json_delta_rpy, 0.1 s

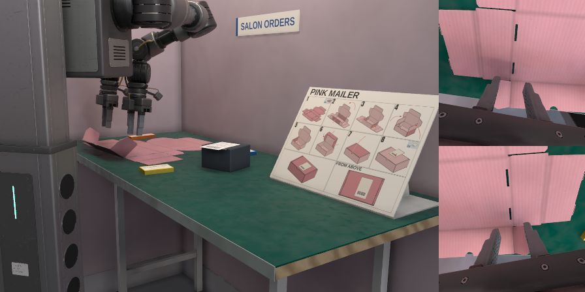R 410 -50 93, -10 6 -99, -45 -89 -1, 40. L 547 132 95, -9 8 -99, -72 -70 0, 40. Base. Camera -1063 -716 338, 96 23 -18, 24 -97 0

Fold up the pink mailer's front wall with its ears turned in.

{"right": {"position": {"x": -11.3, "y": -17.6, "z": 5.3}, "rotation": {"roll": -0.8, "pitch": -2.1, "yaw": -1.3}, "grip": 0.55}, "left": {"position": {"x": 13.8, "y": 16.2, "z": 5.1}, "rotation": {"roll": -1.7, "pitch": -1.4, "yaw": 1.3}, "grip": 0.55}}
